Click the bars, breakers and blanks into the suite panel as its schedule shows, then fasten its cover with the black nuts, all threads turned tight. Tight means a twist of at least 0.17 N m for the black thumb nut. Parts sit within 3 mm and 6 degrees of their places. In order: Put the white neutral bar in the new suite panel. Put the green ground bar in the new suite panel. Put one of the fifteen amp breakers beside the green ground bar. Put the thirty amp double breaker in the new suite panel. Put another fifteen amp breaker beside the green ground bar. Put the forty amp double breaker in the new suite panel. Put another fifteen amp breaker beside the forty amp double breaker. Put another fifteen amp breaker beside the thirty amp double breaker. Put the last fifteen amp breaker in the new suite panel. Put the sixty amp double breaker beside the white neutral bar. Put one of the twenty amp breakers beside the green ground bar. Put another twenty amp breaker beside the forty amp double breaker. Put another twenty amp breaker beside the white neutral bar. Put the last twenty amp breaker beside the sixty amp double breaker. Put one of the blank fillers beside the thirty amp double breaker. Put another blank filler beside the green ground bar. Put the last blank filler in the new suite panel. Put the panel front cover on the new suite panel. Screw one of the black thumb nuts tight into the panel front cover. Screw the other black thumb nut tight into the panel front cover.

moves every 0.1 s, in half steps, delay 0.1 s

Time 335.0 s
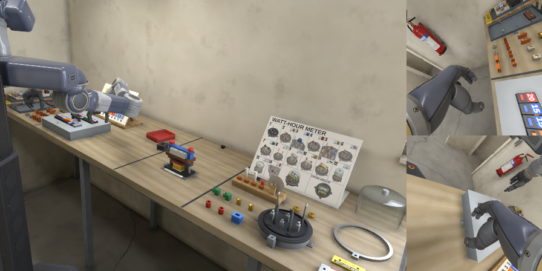C520 R361638657495598518403500474059t515510624i524583625m507583626r490540566l478539559e419593589 L268630672503599510596500471058t515490624i524417625m506417625r490460566l479461559e239587602

L497510497
hold
hold
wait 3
L502500499
hold
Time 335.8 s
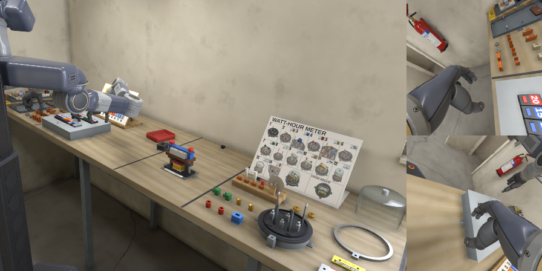C520 R361638657495598518403500474059t515510624i524583625m507583626r490540566l478539559e419593589 L268633671503599510596500474058t515490624i524417625m506417625r490460566l479461559e239589602

hold
hold
B501498498
B504493491
B507486481
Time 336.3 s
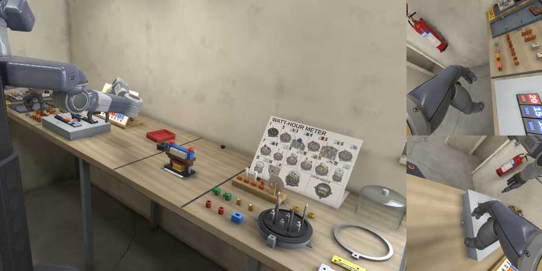C520 R362637657495598518403500475059t515510624i524583625m507583626r490540566l478539559e420593589 L269633672503599510596500473058t515490624i524417625m506417625r490460566l479461559e240589602

B511478470
L510498501500500502500 B514470460
B517463452
B520457445
B522452438
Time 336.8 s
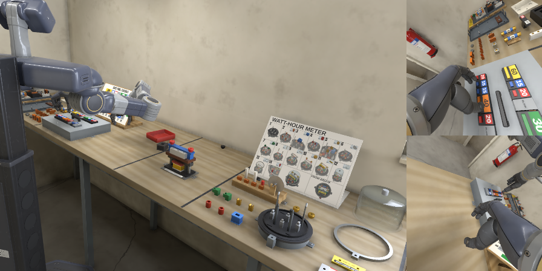C520 R398638657498598519401500489059t515510624i524583625m507583626r490540566l478539559e442593582 L308634684504599509592500460058t515490624i524417625m506417625r490460566l479461559e266589617

B523448431
B524444426
L501496494 B526441423
B527440422
B526439421
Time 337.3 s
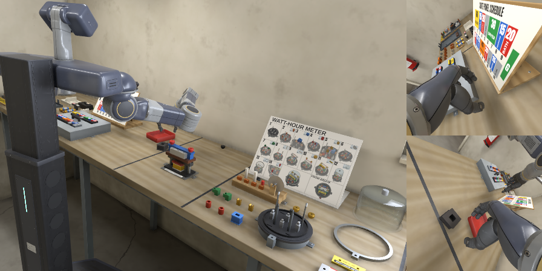C520 R466638641503598519401500516059t515510624i524583625m507583626r490540566l478539559e487593557 L387633692507599508577500436058t515490624i524417625m506417625r490460566l479461559e326589638

B526439421
B526441423
R497498495500500500500 B525444426
R497498497 B523448431
B521452437
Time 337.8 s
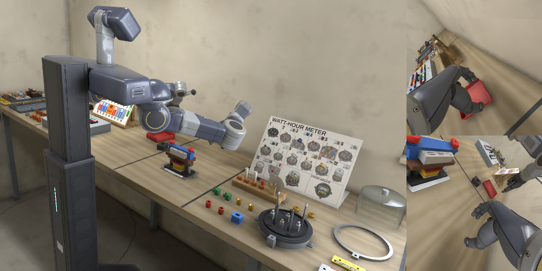C520 R531638603508598517410500544059t515510624i524583625m507583626r490540566l478539559e527593518 L470633675508599506556500417058t515490624i524417625m506417625r490460566l479461559e396589642

B519457444
B517463452
B514471460
B511478469
B508485479
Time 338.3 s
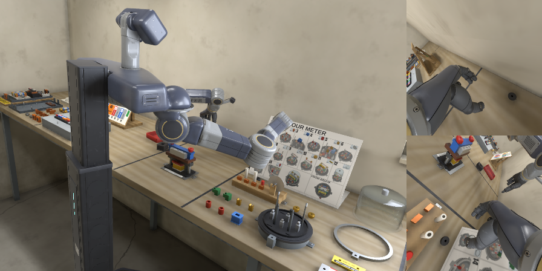C520 R566638570511598515420499560059t515510624i524583625m507583626r490540566l478539559e547593484 L520633652509599504539500408058t515490624i524417625m506417625r490460566l479461559e444589632

B504492490
hold
hold
hold
hold
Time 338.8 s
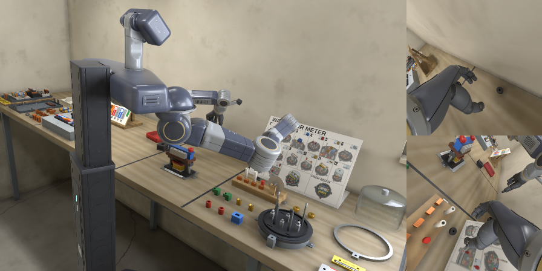C520 R569637565512598515422500562059t515510624i524583625m507583626r490540566l478539559e549593477 L525633648510599504536500407058t515490624i524417625m506417625r490460566l479461559e453589629

hold
R501502496
R499506496 L502502500
R499518487 L521516507
R503526480 L543532511
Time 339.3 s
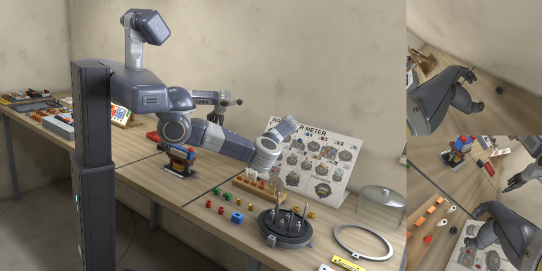C520 R570639564512598515422500562059t515510624i524583625m507583626r490540566l478539559e549594477 L527634649510599504536500407058t515490624i524417625m506417625r490460566l479461559e453589629

R504522484 L545538509
R501510494 L533536508
R498502500 L516524504
L502508500
hold
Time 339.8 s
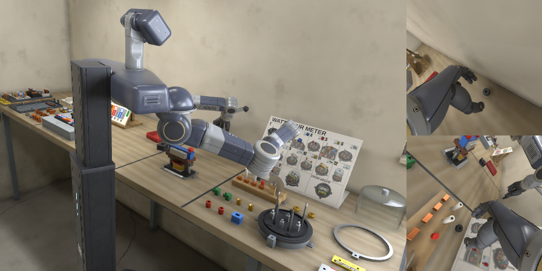C520 R571643562512598515422500562059t515510624i524583625m507583626r490540566l478539559e549596475 L536643651509600504536500407058t515490624i524417625m506417625r490460566l479461559e462591623

hold
R499498498
hold
hold
hold
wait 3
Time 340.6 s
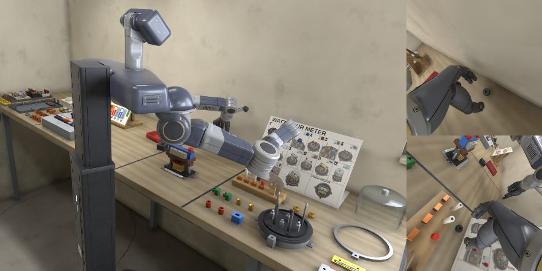C520 R571643562512598515422500562059t515510624i524583625m507583626r490540566l478539559e549596475 L536643651510599504536500407058t515490624i524417625m506417625r490460566l479461559e462591623

R498504500t500505500i500496500m499495500 L499504504t500495500i500505500m500504500
R498512500i500495500 L502512509m500505500
R498526500t500505500i500495500m500494500 L504528509t500495500i500505500m500505500
R498538500502502499500t500504500i500495500m500494500 L503538511t500496500i500505500m500505500
R498544500t500504500i500495500m500494500 L502544509t500496500i500505500m500505500
R499544498500500500500t500504500i500495500m500494500e496514509 L501544504t500496500i500505500m500505500e507512489
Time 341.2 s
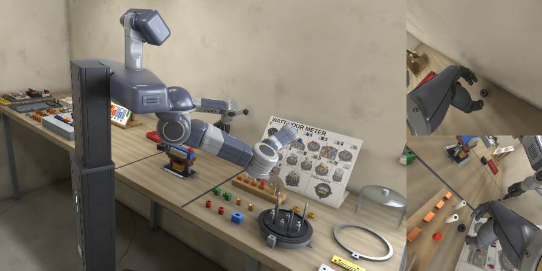C520 R571648562512598515422500563047t515515624i524577625m506577626r490540566l478539559e548599475 L537648653509599504536500407047t515485624i524423625m506423625r490460566l479461559e463594622

R498540500t500504500i500495500m500494500 L498540500t500496500i500505500m500505500
R498534500t500504500i500495500m500494500 L498532500t500496500i500504500m500505500
R498522500t500504500i500495500m500494500 L498522500500502500500t500496500i500505500m500505500
R498510500t500504500i500495500m500494500 L498512500t500496500i500504500m500505500
R497504497t500504500i500495500m500494500 L496504499t500496500i500504500m500505500
